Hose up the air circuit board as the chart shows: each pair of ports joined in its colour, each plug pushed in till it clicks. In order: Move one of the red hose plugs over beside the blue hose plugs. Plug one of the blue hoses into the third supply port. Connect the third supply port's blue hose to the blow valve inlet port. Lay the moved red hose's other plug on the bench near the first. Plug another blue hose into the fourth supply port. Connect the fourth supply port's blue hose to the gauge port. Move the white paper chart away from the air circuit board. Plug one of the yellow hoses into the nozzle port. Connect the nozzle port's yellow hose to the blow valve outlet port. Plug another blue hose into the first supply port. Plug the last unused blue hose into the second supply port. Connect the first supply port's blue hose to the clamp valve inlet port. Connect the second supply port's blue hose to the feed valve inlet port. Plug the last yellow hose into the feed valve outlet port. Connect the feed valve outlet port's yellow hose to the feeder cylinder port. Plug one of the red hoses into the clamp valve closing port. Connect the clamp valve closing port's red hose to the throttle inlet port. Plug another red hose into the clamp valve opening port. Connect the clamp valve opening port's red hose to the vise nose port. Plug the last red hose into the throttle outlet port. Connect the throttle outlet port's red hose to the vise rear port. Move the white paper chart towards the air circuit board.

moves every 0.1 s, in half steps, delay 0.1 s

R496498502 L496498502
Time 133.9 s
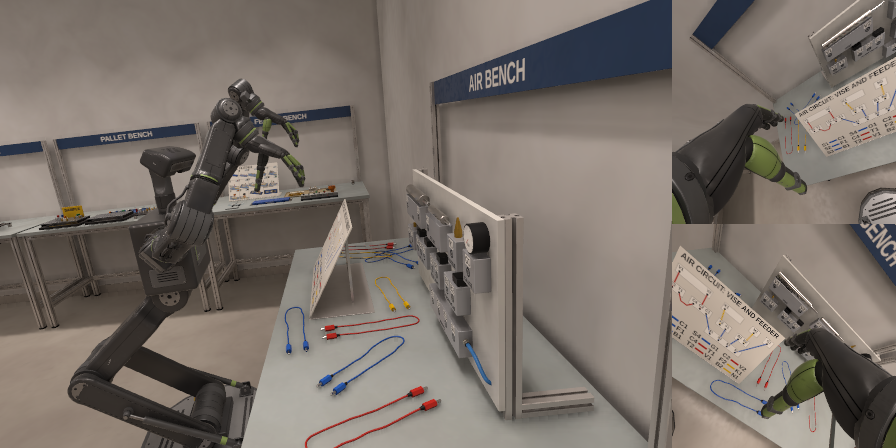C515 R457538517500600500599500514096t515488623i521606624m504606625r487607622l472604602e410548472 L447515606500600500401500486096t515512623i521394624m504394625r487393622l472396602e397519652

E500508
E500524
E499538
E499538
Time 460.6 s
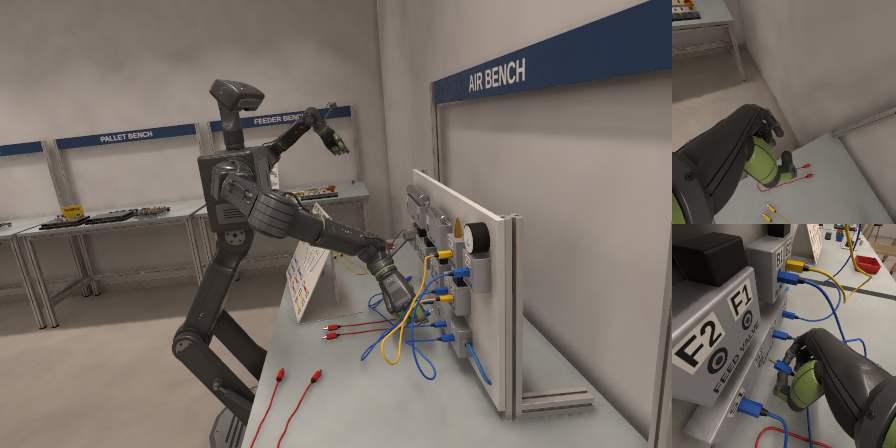C515 R541623471552585504499506400002t518534606i519558608m506544566r490542559l479540553e461545459 L510534694558572462481466408014t517473606i518433608m506457574r491459566l478461560e417532716

hold
hold
hold
hold
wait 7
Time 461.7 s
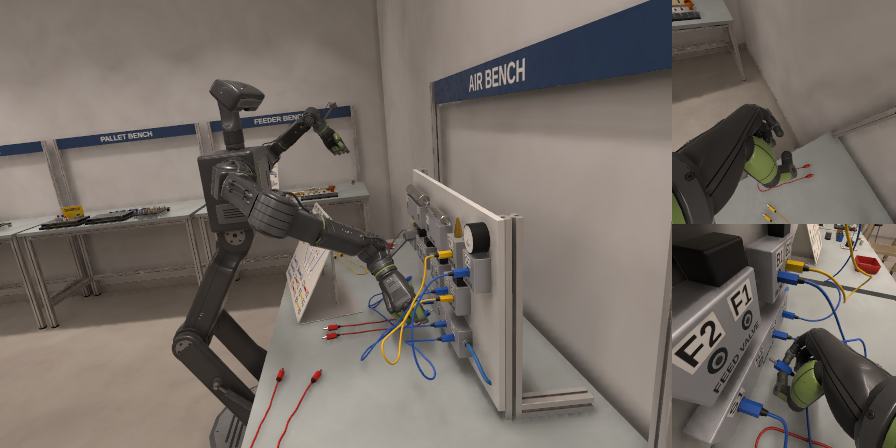C515 R541623471552585504499506400002t518534606i519558608m506544566r490542559l479540553e461545459 L510534694558572462481466408014t517473606i518433608m506457574r491459566l478461560e417532716

hold
hold
hold
hold
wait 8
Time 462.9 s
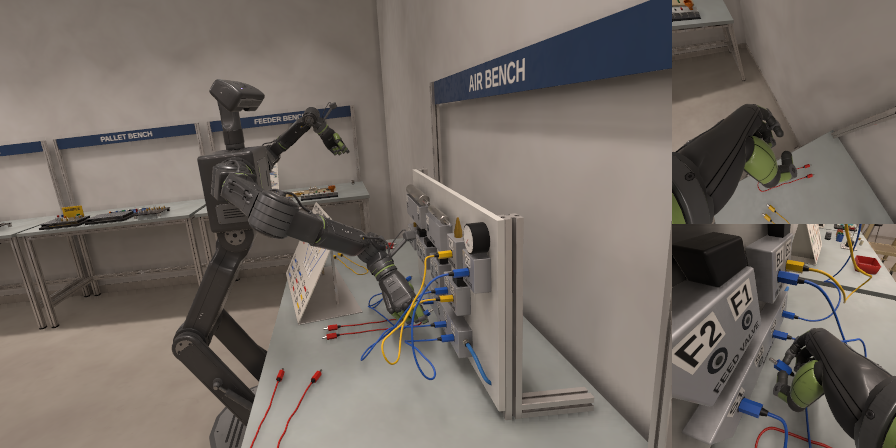C515 R541623471552585504499506400002t518534606i519558608m506544566r490542559l479540553e461545459 L510534694558572462481466408014t517473606i518433608m506457574r491459566l478461560e417532716

hold
hold
hold
hold
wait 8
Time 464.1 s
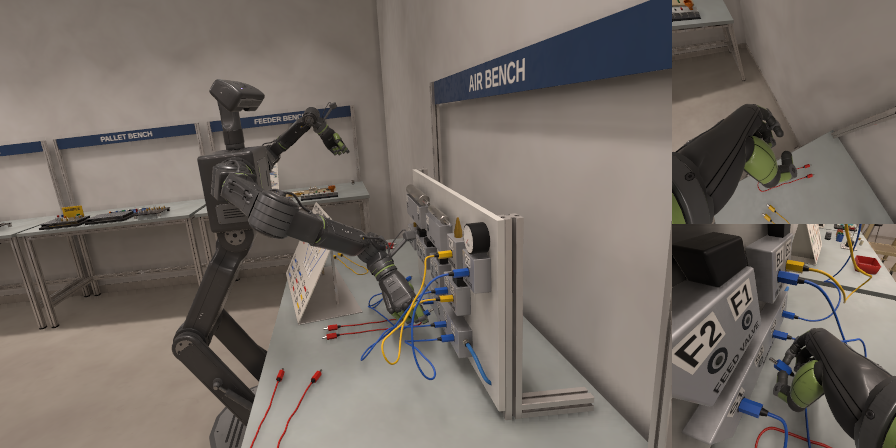C515 R541623471552585504499506400002t518534606i519558608m506544566r490542559l479540553e461545459 L510534694558572462481466408014t517473606i518433608m506457574r491459566l478461560e417532716

hold
hold
hold
hold
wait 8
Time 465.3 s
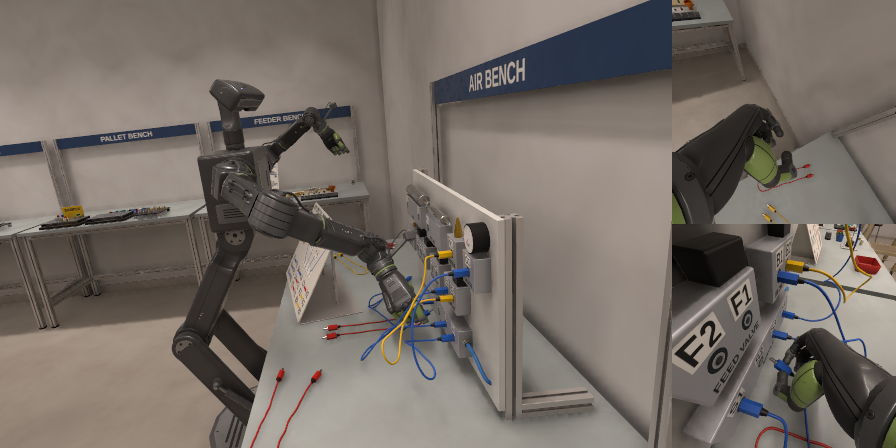C515 R541623471552585504499506400002t518534606i519558608m506544566r490542559l479540553e461545459 L510534694558572462481466408014t517473606i518433608m506457574r491459566l478461560e417532716

hold
hold
hold
hold
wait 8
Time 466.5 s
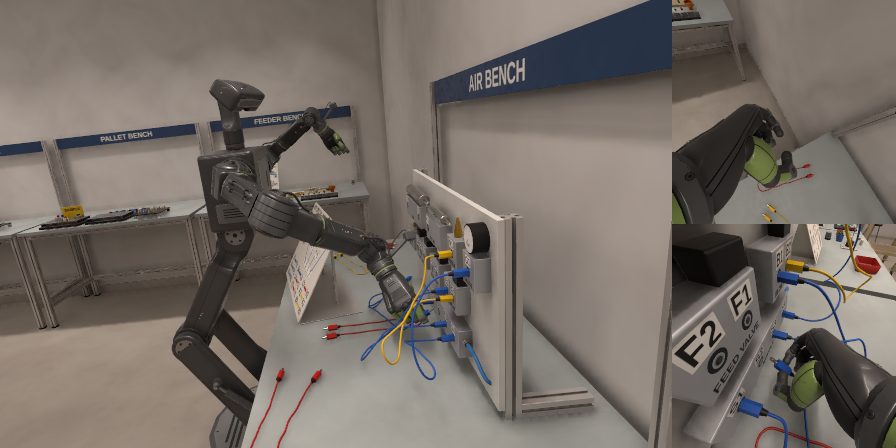C515 R541623471552585504499506400002t518534606i519558608m506544566r490542559l479540553e461545459 L510534694558572462481466408014t517473606i518433608m506457574r491459566l478461560e417532716

hold
hold
hold
hold
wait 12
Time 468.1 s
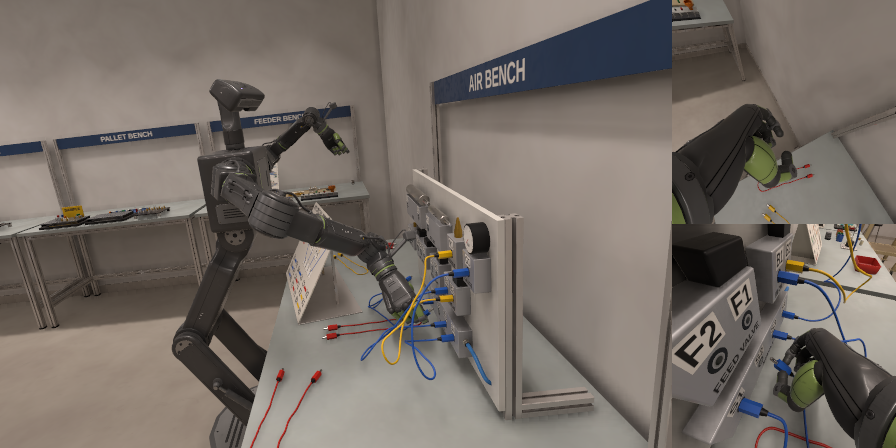C515 R541623471552585504499506400002t518534606i519558608m506544566r490542559l479540553e461545459 L510534694558572462481466408014t517473606i518433608m506457574r491459566l478461560e417532716

hold
hold
hold
hold
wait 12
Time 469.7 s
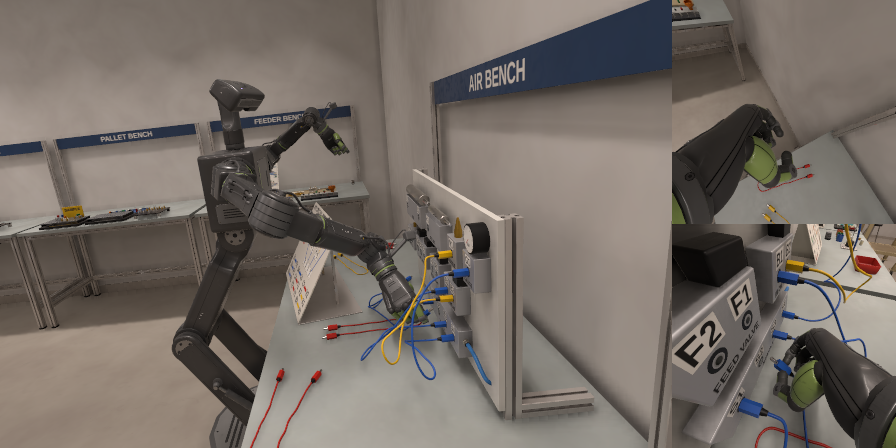C515 R541623471552585504499506400002t518534606i519558608m506544566r490542559l479540553e461545459 L510534694558572462481466408014t517473606i518433608m506457574r491459566l478461560e417532716

hold
hold
hold
hold
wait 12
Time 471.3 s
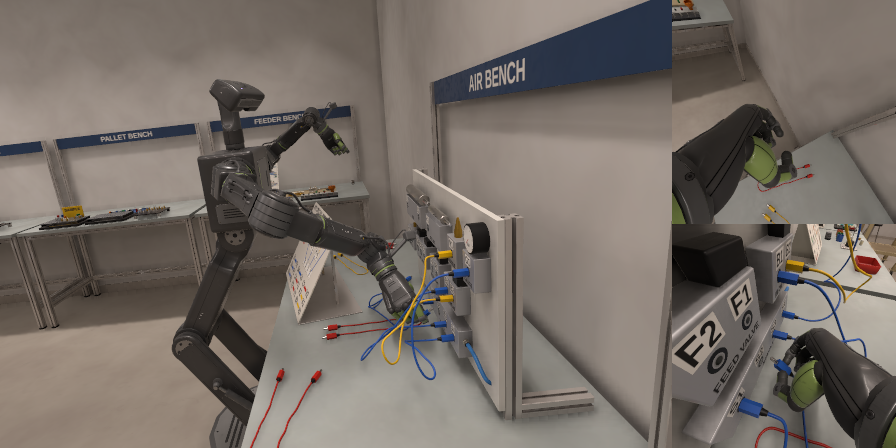C515 R541623471552585504499506400002t518534606i519558608m506544566r490542559l479540553e461545459 L510534694558572462481466408014t517473606i518433608m506457574r491459566l478461560e417532716

hold
hold
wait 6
R503508503
R508516506
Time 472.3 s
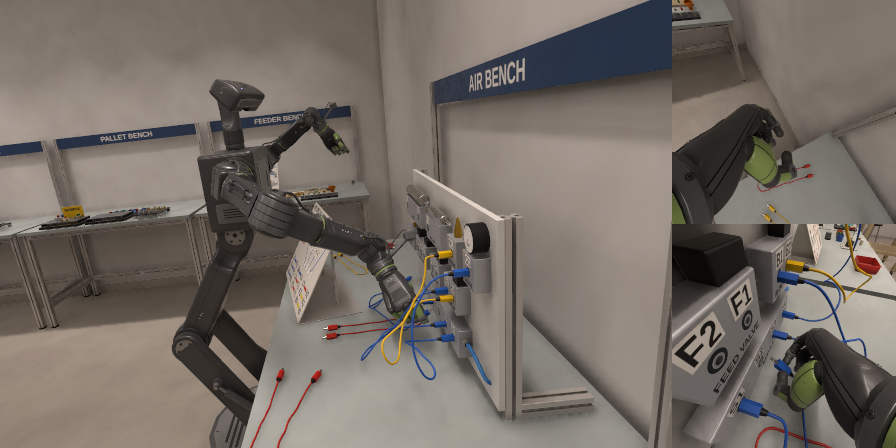C515 R542624471552585504499506400002t518534606i519558608m506544566r490542559l479540553e462546459 L510534694558572462481466408014t517473606i518433608m506457574r491459566l478461560e417532716

R508514506
R503506503
hold
hold
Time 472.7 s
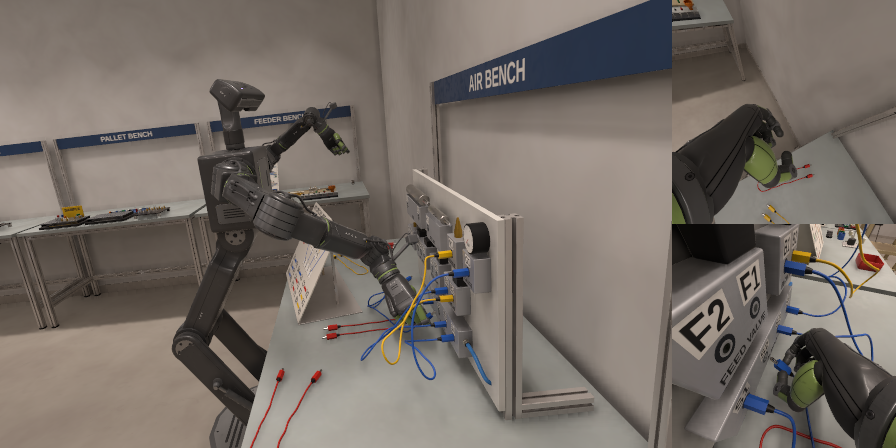C515 R543626472552585504499506400002t518534606i519558608m506544566r490542559l479540553e463547460 L510534694558572462481466408014t517473606i518433608m506457574r491459566l478461560e417532716

R498498499
hold
hold
R502502500
R504504499
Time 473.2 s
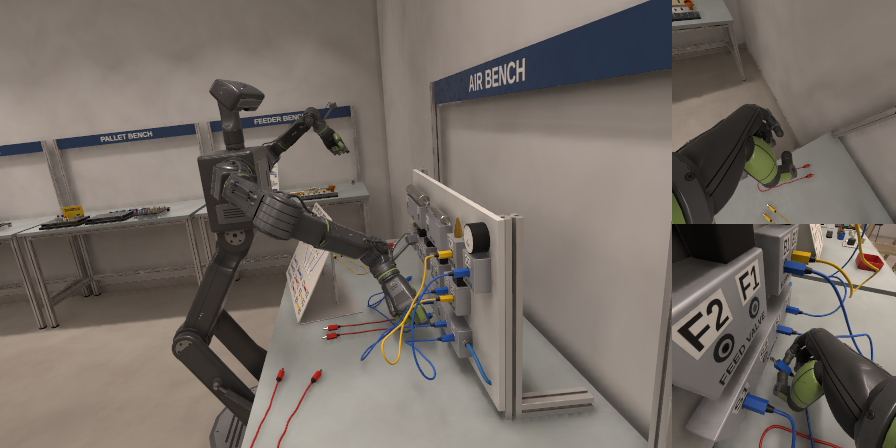C515 R543626472552585504499506400002t518534606i519558608m506544566r490542559l479540553e464547461 L510534694558572462481466408014t517473606i518433608m506457574r491459566l478461560e417532716

R506502499
R506500499
R506498499e510496506
R504496499
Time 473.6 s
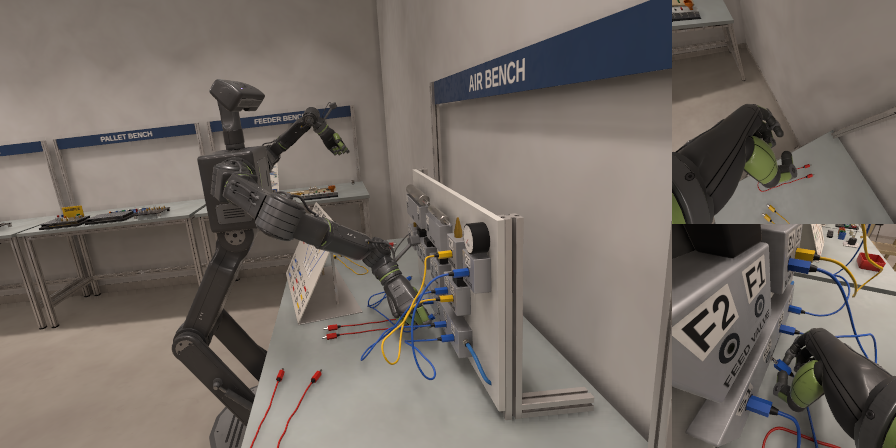C515 R545627472552586504499506400002t518534606i519558608m506544566r490542559l479540553e465547462 L510534694558572462481466408014t517473606i518433608m506457574r491459566l478461560e417532716

R506496500
R506498500
R502496500
R498494499
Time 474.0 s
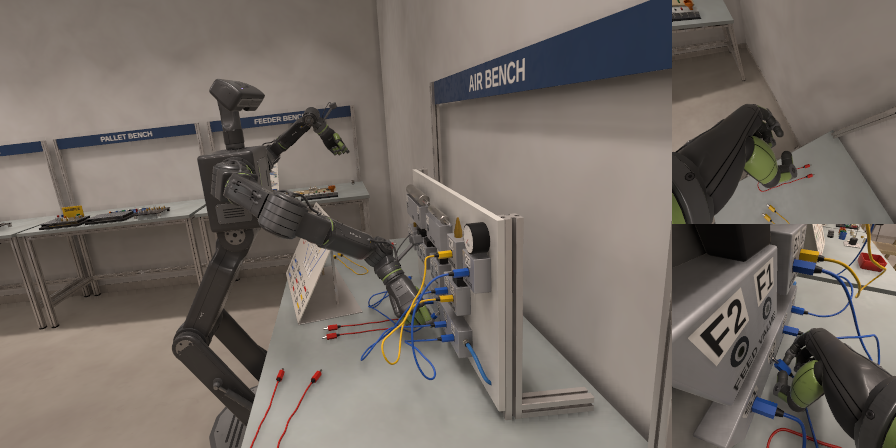C515 R546627472552586504499506400002t518534606i519558608m506544566r490542559l479540553e466547462 L510534695558572462481466408014t517473606i518433608m506457574r491459566l478461560e417532716

R495492497
R495490497
R495488497t501503499i500497499
R495486497
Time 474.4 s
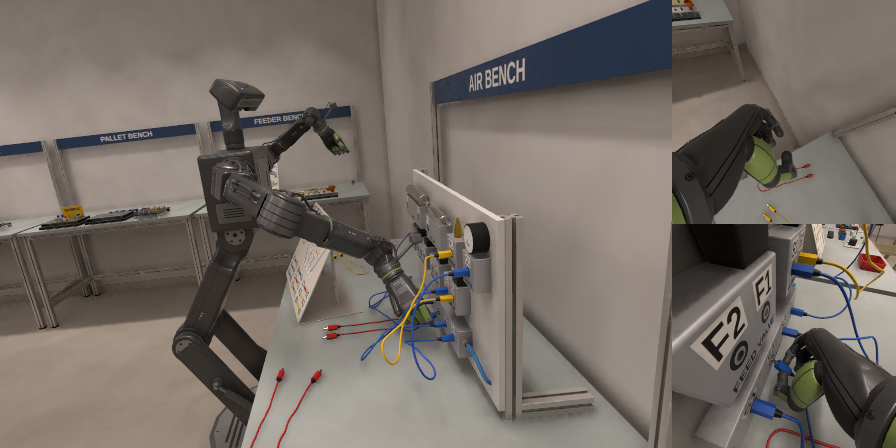C515 R545625472552586504499506400002t518534606i519558608m506544566r490542559l479540553e465546461 L510534694558572462481466408014t517473606i518433608m506457574r491459566l478461560e417532716

R497486497
R498486499
R500486498t502504498i501496498
R500488498t502505498i501495498m500501499r499501499l500501499
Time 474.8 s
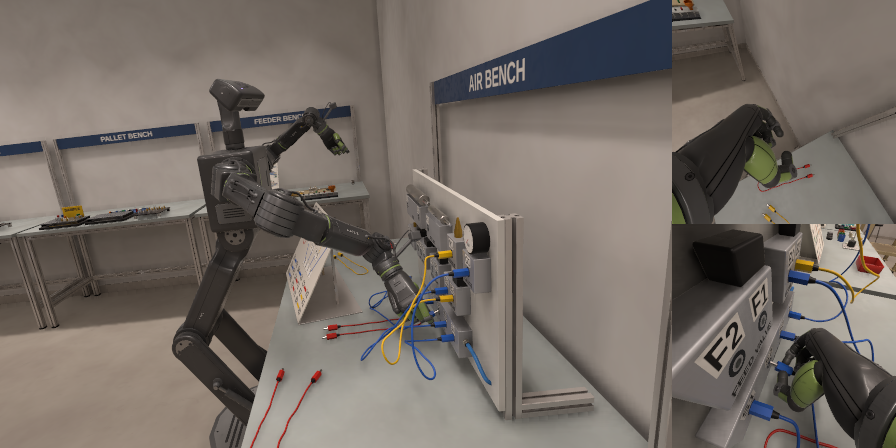C515 R545623471552585504499506400002t518534606i518558609m506544566r490542559l479540553e464545460 L510534694558572462481466408014t517473606i518433608m506457574r491459566l478461560e417532716

R500492498t501504498i501496498m500501498r499501498
Rm500501499r500501499
hold
Rt501505497i501495497m500500499r500500499
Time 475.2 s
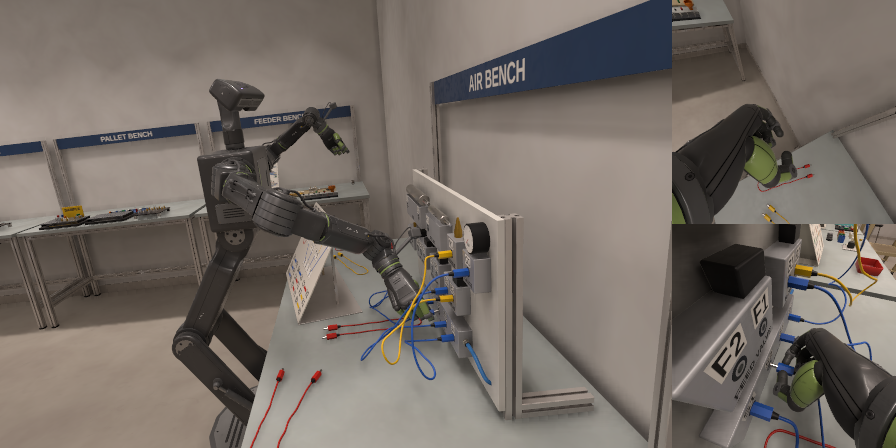C515 R545622471552586504499506400002t518534606i519558609m506545564r490543557l478541552e463545460 L510534694558572462481466408014t517473606i518433608m506457574r491459566l478461560e417532716

Rt501506497i501494497l500500499
R498498500t501507497i501493497
R492498500
R485500500m500500499r500501499
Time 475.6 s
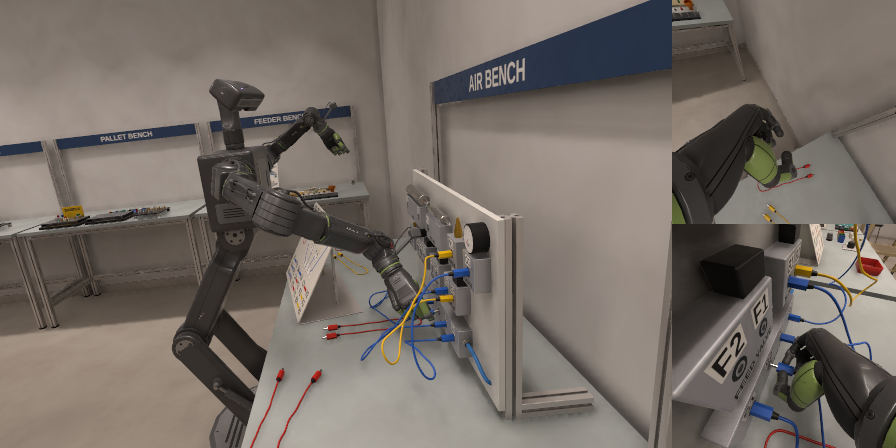C515 R545622471552585504499506400002t518534606i518557608m506545563r490542557l478541551e463545460 L510534694558572462481466408014t517473606i518433608m506457574r491459566l478461560e417532716

R485500498t501505498i501495498
R489500499t501503498i501497498m501500500
Rm500500502r500499501l501500501
Rr500499502
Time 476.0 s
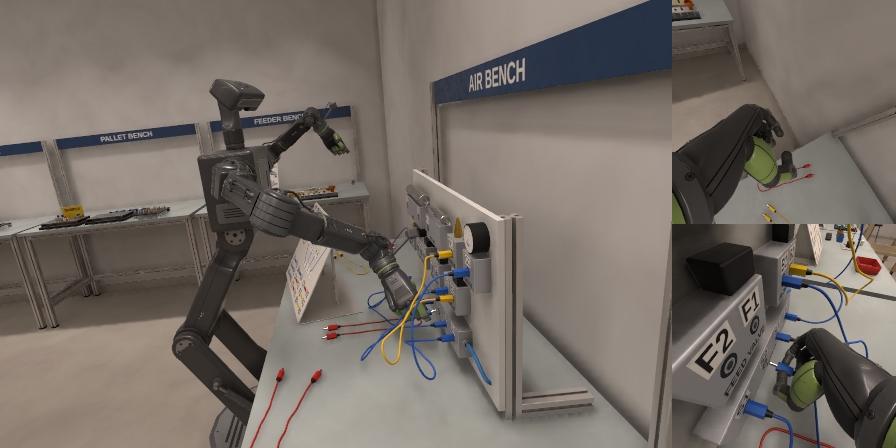C515 R543622471552585504499506400002t519534606i519557609m507545563r490543556l478541551e462545459 L510534694558572462481466408014t517473606i518433608m506457574r491459566l478461560e417532716

Rm500500502l501500502
hold
hold
R502504501
